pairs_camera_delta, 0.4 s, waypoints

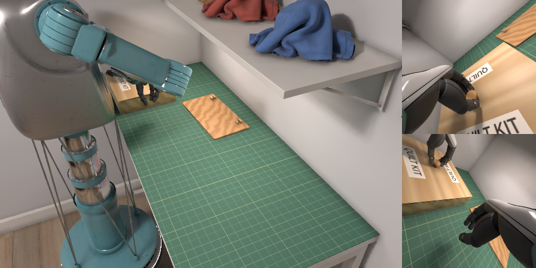R -208 -136 1349, 4 80 59, 60 -49 63, 20, tips 15 29 124, 21 64 125, 4 64 125. L -295 -273 1554, 5 79 61, -80 39 -45, 23, tips 16 -27 124, 21 -64 126, 4 -65 125. Base. Camera 1587, -4 -80 -59

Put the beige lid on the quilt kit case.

R: position x=+0 y=+0 z=+0 grip=+1 thumb thumb_x=+0 thumb_y=+0 thumb_z=+0 index index_x=+0 index_y=+0 index_z=+0 middle middle_x=+0 middle_y=-1 middle_z=+0 | L: position x=+0 y=+1 z=+1 rotation rx=+0.0 ry=+0.1 rz=+0.7 grip=-15 thumb thumb_x=+3 thumb_y=-32 thumb_z=-13 index index_x=-1 index_y=+22 index_z=-9 middle middle_x=+1 middle_y=+11 middle_z=-4 | base forward=+0 left=+0 turn_left=+0.0
